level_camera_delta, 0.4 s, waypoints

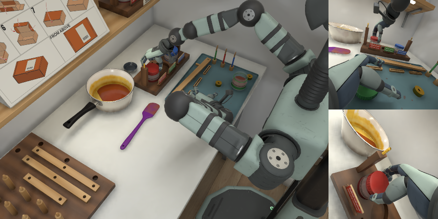R -23 892 1015, 0 100 2, -98 -1 20, 56, tips 12 6 104, 20 76 105, 5 74 105, -9 36 47. L 205 920 901, 26 40 88, 96 1 -29, 80, tips 13 7 104, 20 -86 106, 5 -86 105, -8 -34 55. Base. Camera 971, 3 76 65, 100 -3 0

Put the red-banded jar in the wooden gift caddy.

R501508501500500500485t503530494i499483499m500486498r500500500 L500500500500500500499t500500500i500500500m500500500r500500500 B500500500
